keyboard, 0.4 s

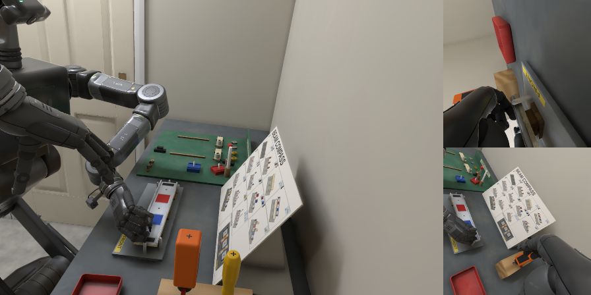R -214 266 393, 0 100 0, 84 0 54, 96, tips 15 -12 123, 21 106 124, 4 106 125, -13 107 122, -28 104 102. L -121 549 611, 88 47 1, 0 0 100, 12, tips 18 -28 106, 17 -66 108, 6 -44 74, -10 -40 66, -22 -39 59. Base. Camera 593, 5 43 90, 99 -11 0

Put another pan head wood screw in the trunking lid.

L> a1 r15 w1 x1
